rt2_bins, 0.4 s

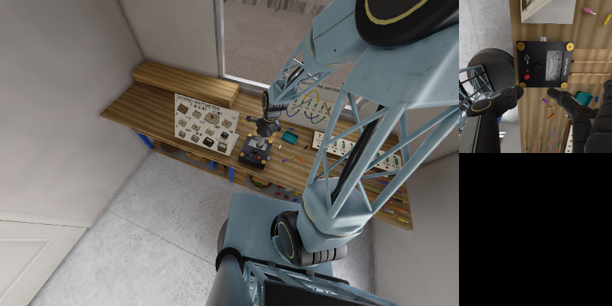R 495 134 977, 2 -1 -100, 97 -23 2, 46, tips 0 -35 176, 30 124 157, 0 34 178, -30 123 158. Base. Camera 5 216 1661, 48 10 -87, 20 -98 0

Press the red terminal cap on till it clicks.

0 142 132 158 130 131 128 172 128 128 128 128 128 128 128 128 128 128 128 128 128 128 128
